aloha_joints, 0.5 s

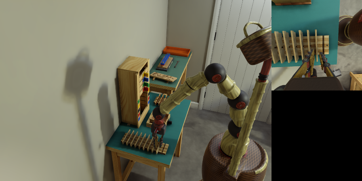R joints -32 13 19 109 0 39 105, 451 267 70, -1 0 -100, -96 -29 1, 19. Torso joints 70. Base. Camera -132 1192 1268, 53 -64 -56, -78 -62 -3
[-0.562, 0.229, 0.333, 1.903, 0.005, 0.684, 1.840, 0.14, 0.070, 0.000, 0.000, 0.000]

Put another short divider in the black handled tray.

[-0.562, 0.246, 0.348, 1.902, 0.008, 0.653, 1.835, 0.14, 0.070, 0.000, 0.000, 0.000]
